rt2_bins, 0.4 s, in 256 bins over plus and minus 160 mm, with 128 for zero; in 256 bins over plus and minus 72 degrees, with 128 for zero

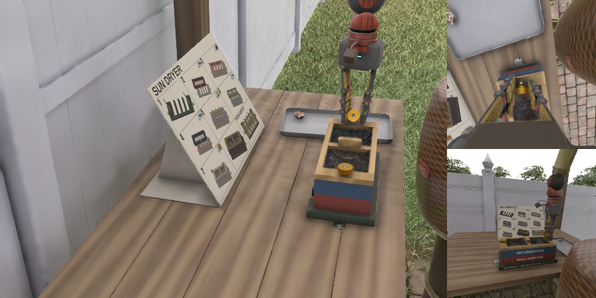R 361 -64 127, 0 1 -100, -86 50 0, 27. Camera 737 1114 672, -4 -88 -47, -100 6 -2

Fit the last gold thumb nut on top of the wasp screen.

0 128 128 128 127 128 48 175
